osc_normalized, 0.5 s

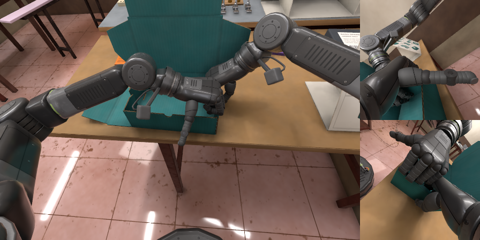R 539 80 807, 0 0 -100, -29 96 0, 5, tips 15 38 124, 21 58 125, 4 57 124, -13 58 120, -28 56 109. L 466 66 833, 11 -39 -91, -20 89 -41, 42, tips 111 14 63, 20 -41 64, 5 -44 61, -10 -37 58, -22 -37 56. Base. Head 21 41. Camera 186 30 1202, 53 27 -80, 35 -93 -8

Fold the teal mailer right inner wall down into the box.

[0.006, 0.004, -0.005, 0.000, 0.000, 0.000, 0.81, -0.012, -0.097, 0.029, 0.002, 0.075, 0.021, -0.002, 0.041, 0.016, 0.000, 0.021, 0.000, -0.001, 0.023, 0.000, -0.007, 0.064, 0.282, 0.192, 0.041, 0.016, 0.16, 0.000, 0.000, 0.000, 0.000, 0.000, 0.000, 0.000, 0.000, 0.000, 0.000, 0.000, 0.000, 0.000, 0.000, 0.000, 0.000, 0.000, 0.000, 0.000, 0.000]
